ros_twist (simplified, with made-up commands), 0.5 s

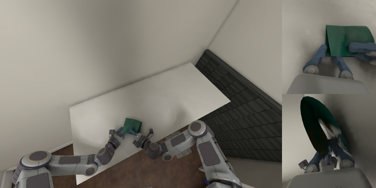R 323 45 948, 65 64 -41, -29 -28 -91, 1. L 340 103 936, 73 -44 -52, -51 -86 1, 12. Base. Head -6 60. Camera 226 -7 1603, 49 -5 -87, -10 -99 0

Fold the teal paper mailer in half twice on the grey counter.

right_twist: {linear: {x: 0.000, y: 0.000, z: 0.000}, angular: {x: 0.00, y: 0.00, z: 0.00}}
right_gripper: {position: 0.000}
left_twist: {linear: {x: 0.000, y: 0.000, z: 0.000}, angular: {x: 0.00, y: 0.00, z: 0.00}}
left_gripper: {position: 0.012}
cmd_vel: {linear: {x: 0.000, y: 0.000}, angular: {z: 0.000}}
head: {pan: 0.00, tilt: 0.00}
